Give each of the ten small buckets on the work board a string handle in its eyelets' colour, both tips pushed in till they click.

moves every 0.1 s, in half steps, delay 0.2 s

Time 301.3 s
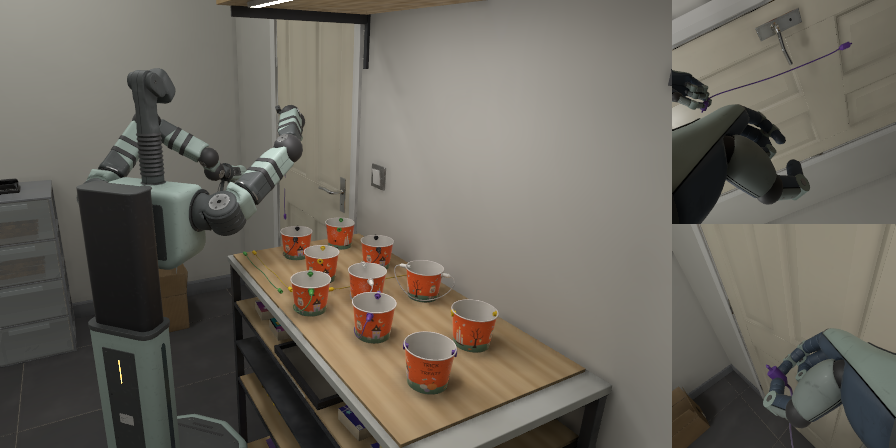C519 R447580741433556549563506578002t514528590i515547592m505538553r491535547e463569630 L407617722473543586408515464014t514479590i514442592m505463562r492466555e345556660

R429412503526498524500 L555494512522518522500
R437406504526498524500 L546496510520514519500
R443406507524500523500 L536496509516512513500
R445414512519500516500 L518498505
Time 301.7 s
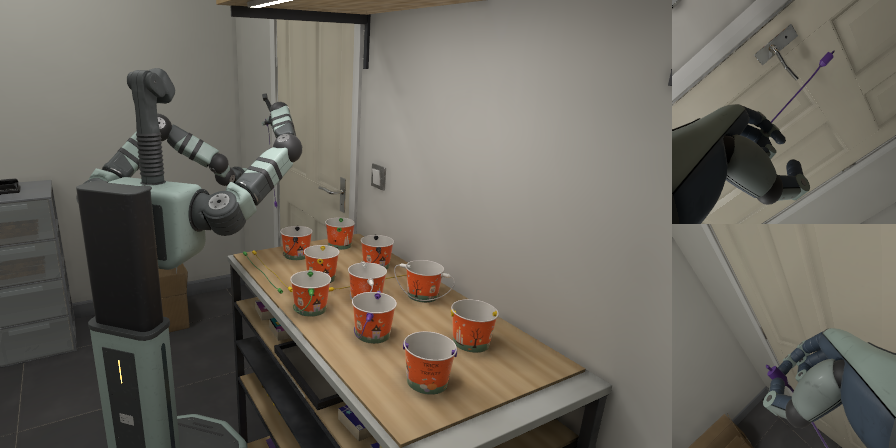C519 R431562743424533557561503579002t514528590i515547592m505538553r491535547e463569630 L419616725478523595403503477014t514479590i514442592m505463562r492466555e354559658

R445424515512500511500 L502496501502502501500
R453446514
R465466512
R483484507
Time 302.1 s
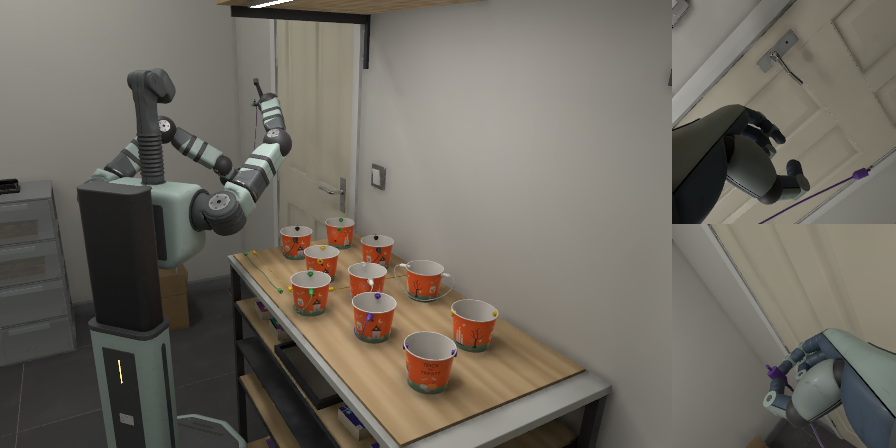C519 R420544746421517559560500580002t514528590i515547592m505538553r491535547e455566634 L423615726481518597402500481014t514479590i514442592m505463562r492466555e357560657

hold
hold
hold
hold
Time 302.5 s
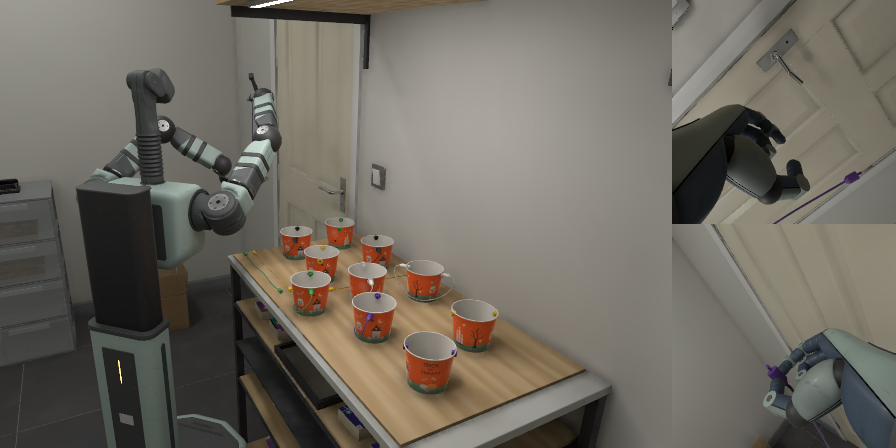C519 R417541748422517560561500580002t514528590i515547592m505538553r491535547e447564636 L422615726481518597402500481014t514479590i514442592m505463562r492466555e357560657

hold
R495500497
R495500497 L496500500
hold
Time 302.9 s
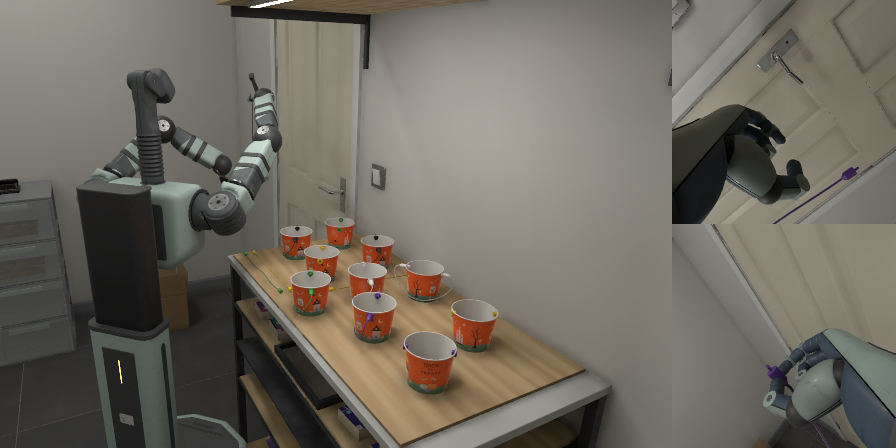C519 R417541748422517560561500580002t514528590i515547592m505538553r491535547e447564636 L422615726481518597402500481014t514479590i514442592m505463562r492466555e357560657

hold
hold
hold
Rt502510496i503488492m500500499r500501500
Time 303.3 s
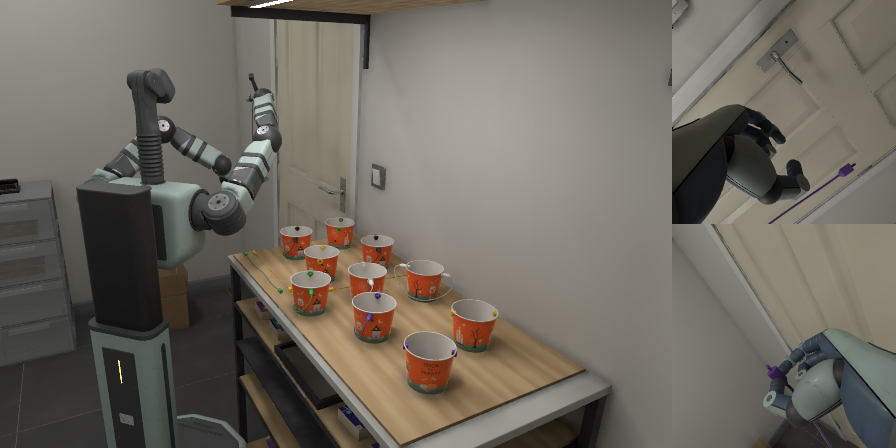C519 R417542748422517560561500580002t514528590i515547592m505538553r491535547e447564636 L422615726481518597402500481014t514479590i514442592m505463562r492466555e357560657

hold
hold
hold
hold
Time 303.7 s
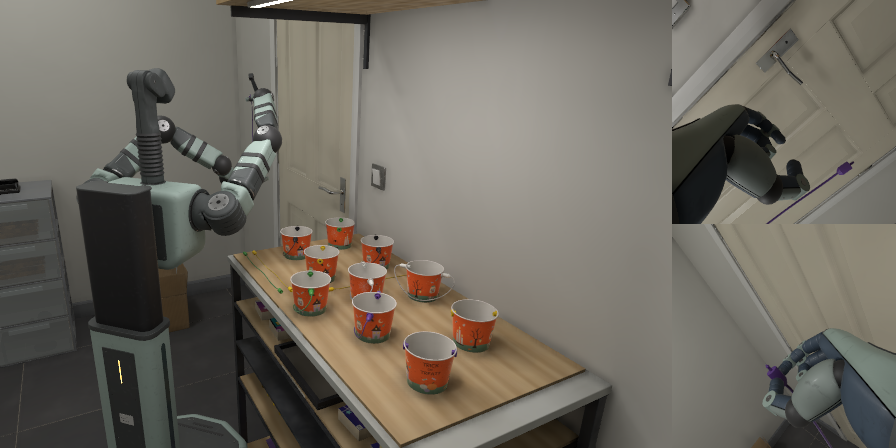C519 R417541748422517560561500580002t515527590i516546592m505538553r491536547e447564636 L422615726481518597402500481014t514479590i514442592m505463562r492466555e357560657

hold
R493500501 L492502516
R488500505 L487508538
L482514554500500500500
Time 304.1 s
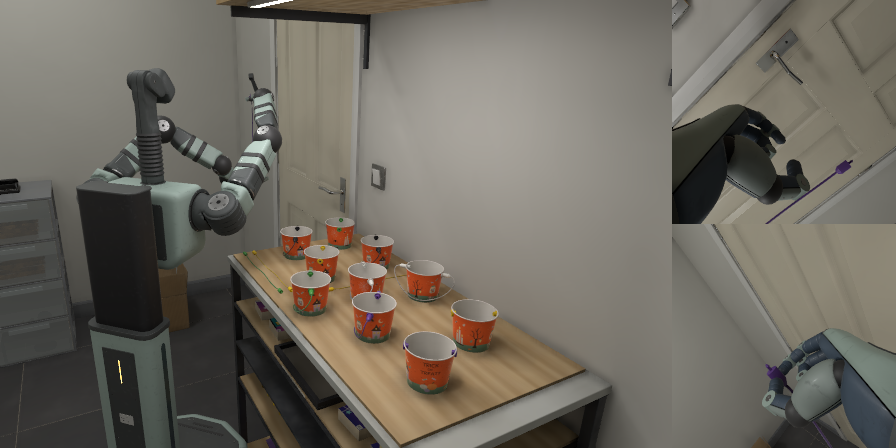C519 R417541748422517560561500580002t515527590i516546592m505538552r491536547e447564636 L422615726481518597402500481014t514479590i514442592m505463562r492466555e357560657

L481516560
L484514555e488522528
L487510543502502501500
R498498495 L491504522
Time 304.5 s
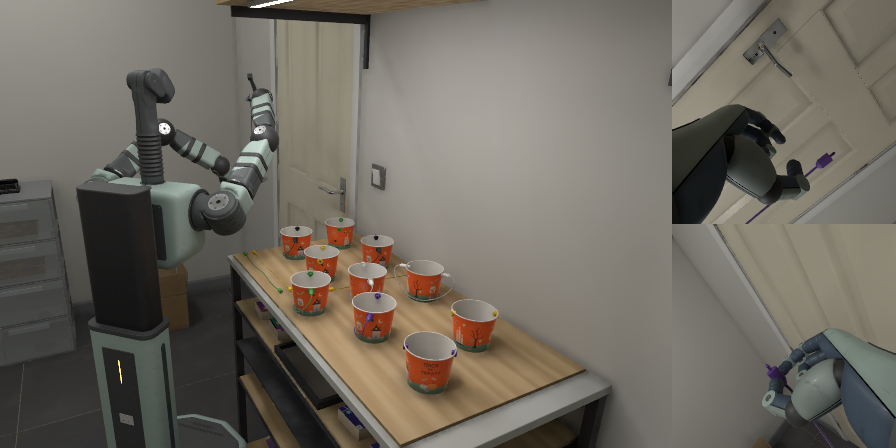C519 R415542749422517560561500580002t515527590i516546592m505538552r491536547e445564637 L419619738481518597402500481014t514479590i514442592m505463562r492466555e355563661

hold
hold
hold
hold
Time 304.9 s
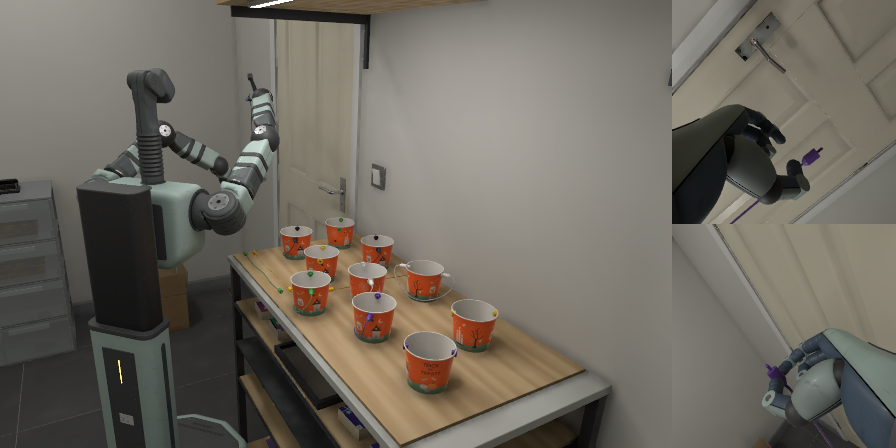C519 R415542749422517560561500580002t515527590i516546592m505538552r491536547e445564637 L418620743482517597402500481014t514479590i514442592m505463562r492466555e354565663

hold
R499500497
L501500498
Rt500511495
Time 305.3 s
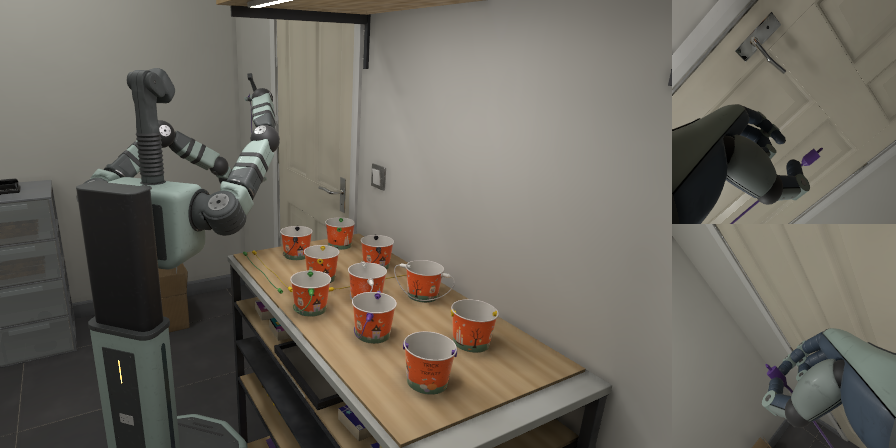C519 R415542749422517560561500580002t515527590i516546592m505538552r491536547e445564637 L418620742482517597402500482014t514479590i514442592m505463562r492466555e354565663

hold
hold
hold
L494502513508498497500
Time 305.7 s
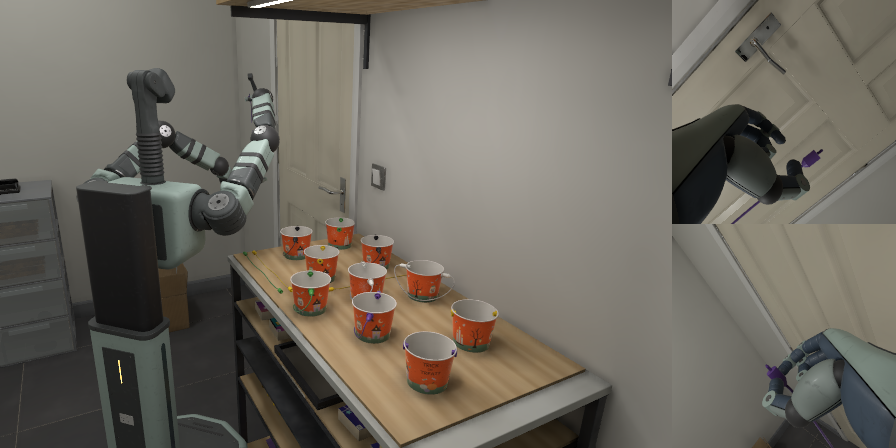C519 R416542749422517560561500580002t515527590i516546592m505538552r491536547e445564637 L418620742482517597402500482014t514479590i514442592m505463562r492466555e354565663

L488506528515498496500
L488508537514498498500
L488506537510498498500
R497500496 L493500523
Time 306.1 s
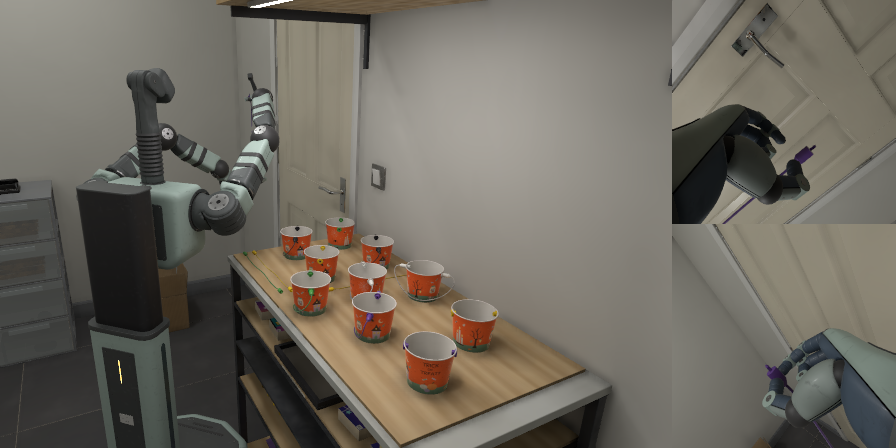C519 R416541749422517560561500580002t515527590i516546592m505538552r491536547e445564637 L417621746481511598402502481014t514479590i514442592m505463562r492466555e355567665

hold
hold
hold
hold
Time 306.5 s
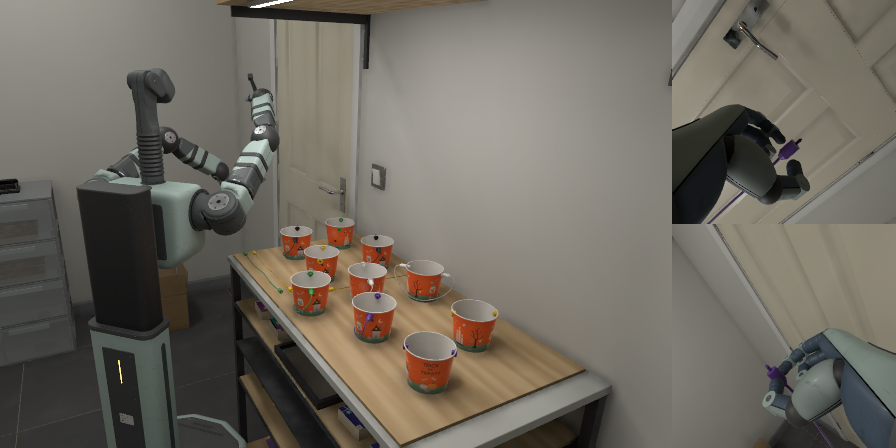C519 R416542749422517560561500580002t515527590i516546592m505538552r491536547e445564637 L416621751480508598402503480014t514479590i514442592m505463562r492466555e356570666

hold
hold
L500500496
Lt500499500i500502500
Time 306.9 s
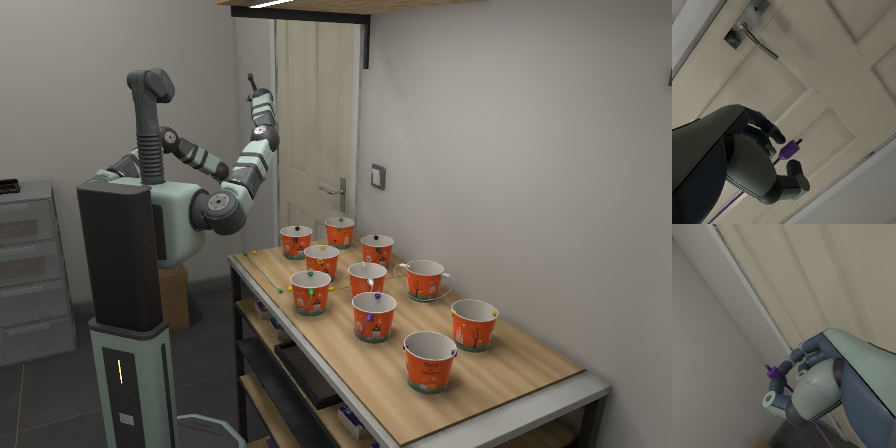C519 R416542749422517560561500580002t515527590i516546592m505538552r491536547e445564637 L416621751480508598402503480014t514479590i514442592m505463562r492466555e356570666

Lt500495500i501505500
L497500496i501505500
Li501505500
Li500505500
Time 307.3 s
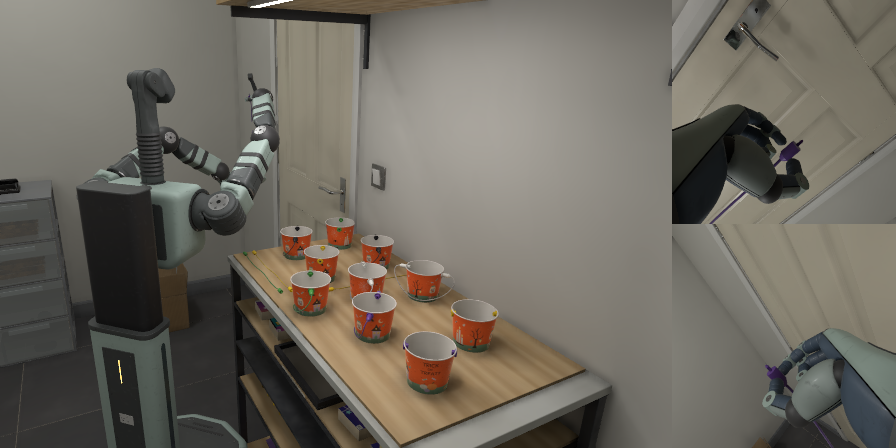C519 R416542749422517560561500580002t515527590i516546592m505538552r491536547e445564637 L416621751480508598402503480010t514477590i515445592m505463562r492466555e356570666

Lt500499500i500505500
Lt500498500i500505500
Lt500497500i501505500
Lt500501500i500501500
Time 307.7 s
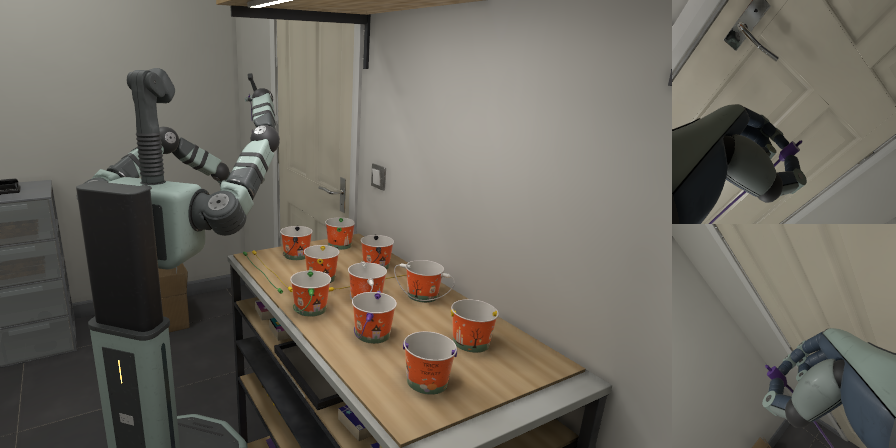C519 R416542749422517560561500580002t515527590i516546592m505538552r491536547e445564637 L416622750480508598402503480004t514474590i515451592m505463562r492466555e356570666

Lt501497498i501504497m500500499r500500499
Lt501493496i502508495m500500497r500500498
Lt501489494i502510493
Lt501490495i501509494m500500497r500500498
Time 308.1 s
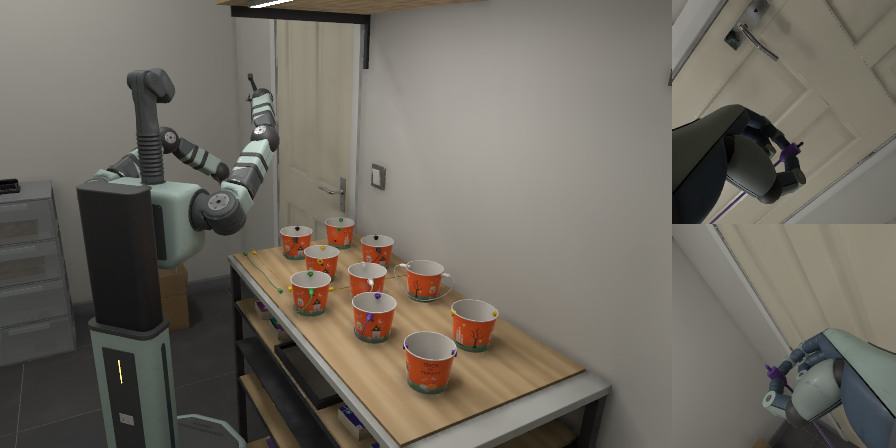C519 R416542749422517560561500580002t515527590i516546592m505538552r491536547e445564637 L416622750480508598402503480002t515473590i516453592m505463562r492466555e356570666

Lt501489495i500510494m500500497r500500498
L499498497i500510495r500500498
Lm500500497r500500498
Lt503489495r500500498
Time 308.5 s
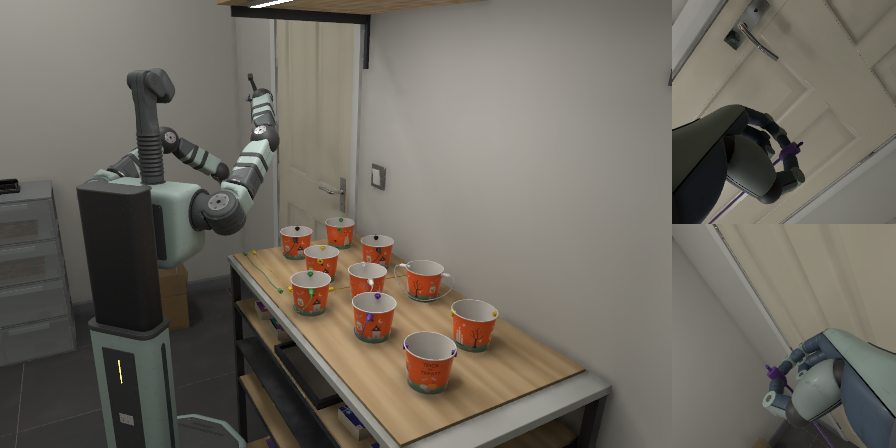C519 R416542749422517560561500580002t515527590i516546592m505538552r491536547e445564637 L416622750480508598402503480001t514472590i519454591m505463558r492466552e356570666

hold
Lm500500498r500500498
hold
hold
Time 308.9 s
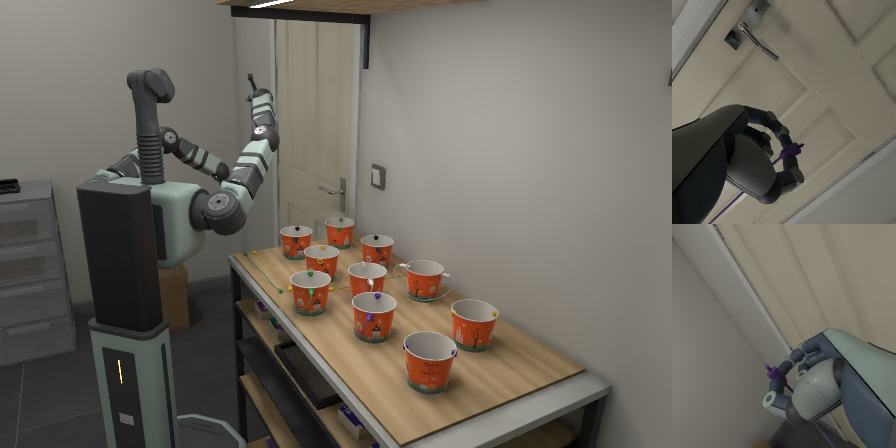C519 R416542749422517560561500580002t515527590i516546592m505538552r491536547e445564637 L416621750480508598402503480001t514472590i519454591m505463555r492466550e356570666

Li499510494m500499499r500499498
B499498498
B495491491
B489481479
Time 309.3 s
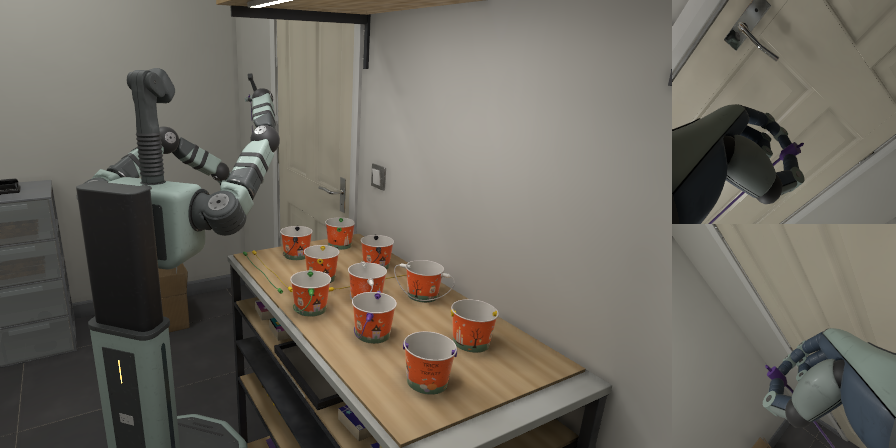C519 R416542749422517560561500580002t515527590i516546592m505538552r491536547e445564637 L416622750480508598402503480001t514472590i516454592m505463553r492465548e356570666

B483471467
B477461457
B472453449
B469448443
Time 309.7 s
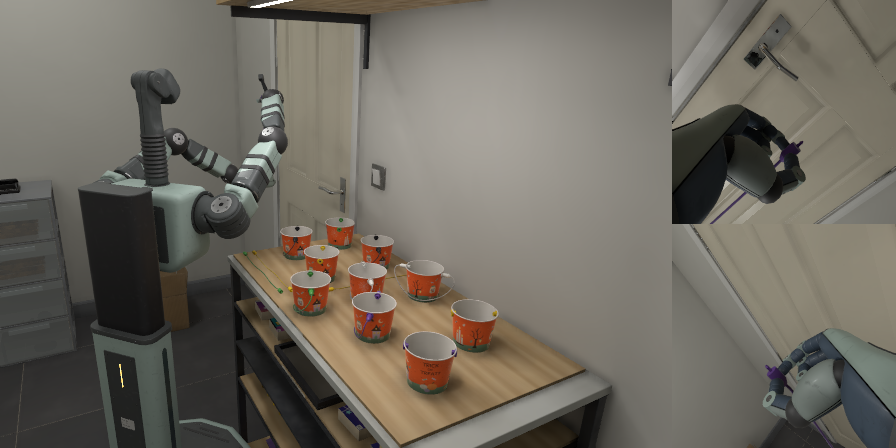C519 R433542739426518565566500575002t514527590i516546592m505538552r491536547e454564626 L434622740487508599401504487001t515472590i516454592m505462553r492465547e366570660

B466445438
B465444436
B464443436
B466446439
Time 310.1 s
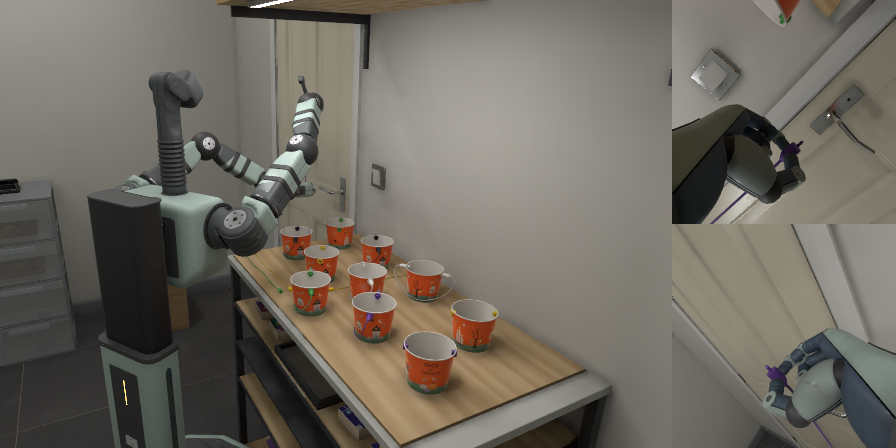C519 R478542704438517577578501563002t514527590i516546592m505538552r491536547e476564593 L479622705504508600400503504001t515472590i516454592m505462553r492465547e396570641

B469450443
B474456450
B479464459
B484473470
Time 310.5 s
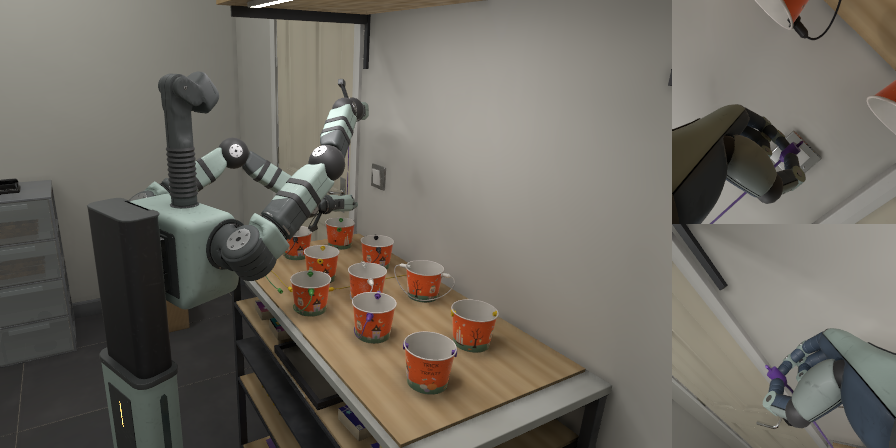C519 R515541661453517586588500548002t514527590i516546592m505538552r491536547e494564552 L516621662522508597402503522001t515472590i516454592m505462553r492465547e423570614

B490483482
B496493493
B500499498
B501500499
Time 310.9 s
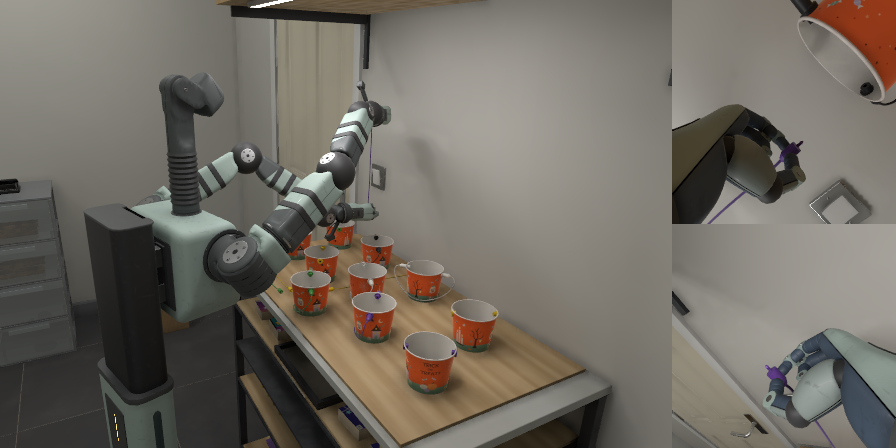C519 R528541641459517590591500541002t515527590i516546592m505538552r491536547e500564531 L529621642529508595404503529001t515472590i516454592m505462553r492465547e436570598

B501498498
B500496496
B500494495
B500493494
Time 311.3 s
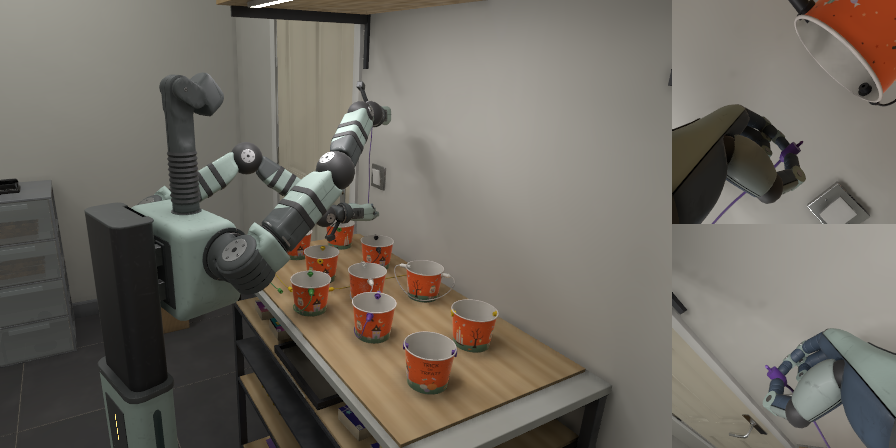C519 R529542643460518590591500541002t515527590i516546592m505538552r491536547e500564529 L530622643530508595404503529001t515472590i516454592m505462553r492465547e437571597

B500493493
B500492492
B500492492
B500491491
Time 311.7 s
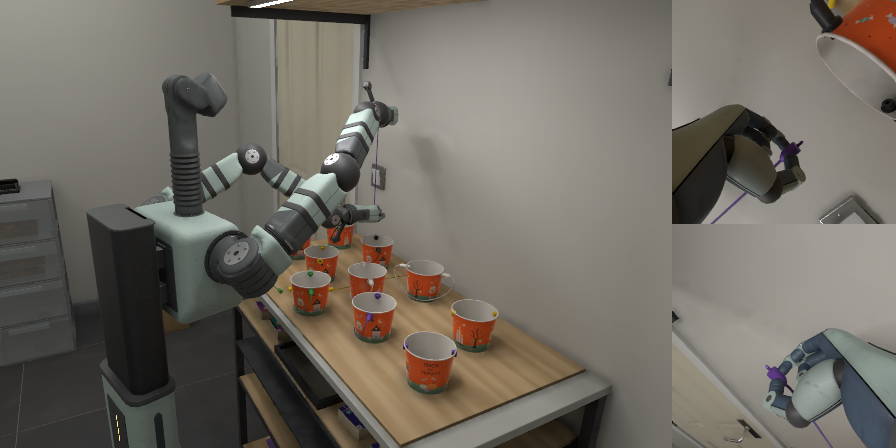C519 R534542637462517591592500539002t514527590i516546592m505538552r491536547e503564525 L535621637532508595405503531001t515472590i516454592m505462553r492465547e440570595

B500490490
B500490490
B500490490
B500489489
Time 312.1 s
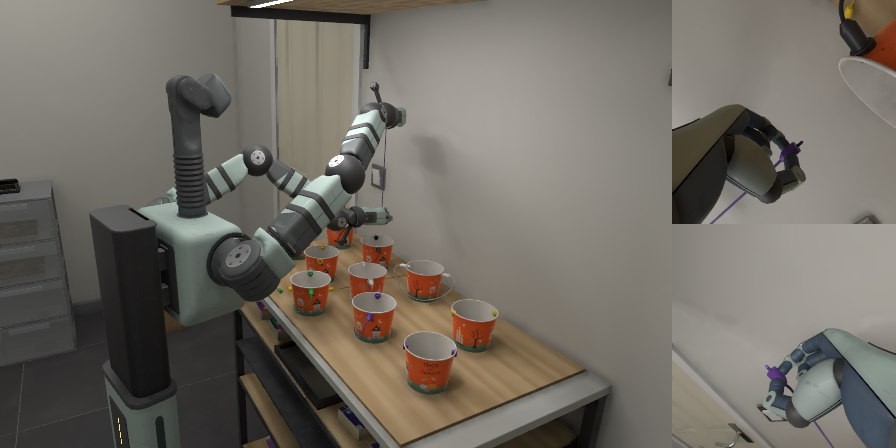C519 R538542632464517592593500537002t515527590i516546592m505538552r491536547e506564520 L540622632534508594406503534001t515472590i516454592m505462553r492465547e445570591

B500489489
B500489489
B500489489
B500489489
